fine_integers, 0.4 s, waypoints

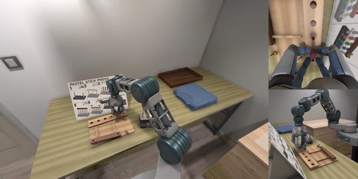R 612 85 65, 0 0 -100, 76 -65 0, 30, tips 0 -25 157, 24 0 157, 0 24 158, -24 0 157. Base. Camera 22 136 725, 75 -24 -61, -31 -95 0
61209,8483,6467,-28499,-13172,-16,3036,0,-2501,15700,2403,0,15749,0,2435,15757,-2415,0,15739,0,0,0

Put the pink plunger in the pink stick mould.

61190,8486,6499,-28500,-13171,-14,468,0,-1759,15702,1505,0,15757,0,1528,15762,-1514,0,15746,19,0,2
